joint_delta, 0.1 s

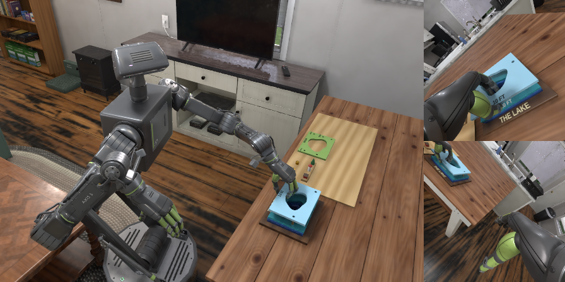R joints -32 68 81 133 91 -102 22, 302 -420 1087, 0 0 -100, 100 0 0, 96, tips 15 -12 123, 21 106 124, 4 106 125, -13 107 122, -28 104 102. L joints 64 10 -58 80 30 -75 40, 637 -19 925, 10 -4 -99, -96 27 -11, 26, tips 15 -27 125, 25 -68 125, 6 -68 125, -10 -43 56, -22 -42 51. Torso joints 398. Base. Camera 596 -986 1829, -21 79 -58, 96 27 2

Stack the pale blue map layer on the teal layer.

R500500500500500500499500 L496500499499496504500485t502482495i499508498m500509496r500500500l500500500 B500500500
